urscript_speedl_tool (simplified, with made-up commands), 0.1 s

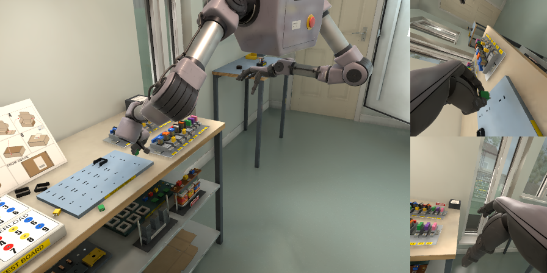R 189 444 1486, -59 81 4, -51 -42 75, 96, tips 15 -12 123, 26 105 124, 5 106 125, -16 106 122, -40 102 103. L -288 567 1067, -41 84 36, -41 18 -90, 5, tips 15 -29 124, 21 -55 124, 5 -43 114, -11 -40 66, -27 -38 59. Base. Camera 655, -1 44 90, 100 3 0

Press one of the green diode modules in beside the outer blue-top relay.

right: speedl(in_tool([0.000, 0.000, 0.000, 0.00, 0.00, 0.00]), a=5)
right: rq_move(0)
right: set_thumb([0.000, 0.000, 0.000])
right: set_index([0.000, 0.000, 0.000])
right: set_middle([0.000, 0.000, 0.000])
right: set_ring([0.000, 0.000, 0.000])
right: set_little([0.000, 0.000, 0.000])
left: speedl(in_tool([0.098, -0.257, -0.031, 0.09, 0.02, 0.05]), a=5)
left: rq_move(255)
left: set_thumb([0.000, 0.000, 0.000])
left: set_index([0.000, 0.000, 0.000])
left: set_middle([0.000, 0.000, 0.000])
left: set_ring([0.000, 0.000, 0.000])
left: set_little([0.000, 0.000, 0.000])
set_base([0.000, 0.000, 0.00])
